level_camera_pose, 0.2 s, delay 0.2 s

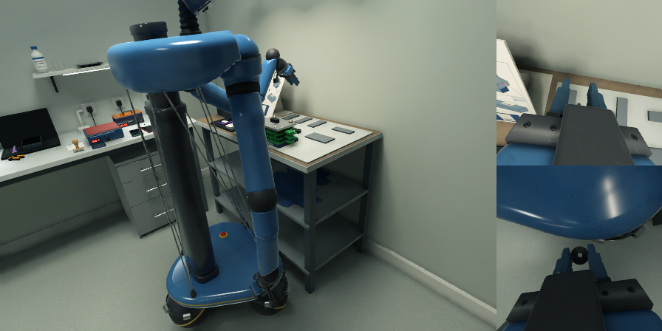R -55 999 809, -23 90 36, 85 0 53, 30. L 239 302 1648, 55 73 40, 58 0 -81, 33. Base. Camera 1296, -4 44 90, 100 10 0
R486750452477590536585500553030 L560576662555573540558500419033 B500500500

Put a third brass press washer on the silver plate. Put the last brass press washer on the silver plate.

R477746456463588529571506571020
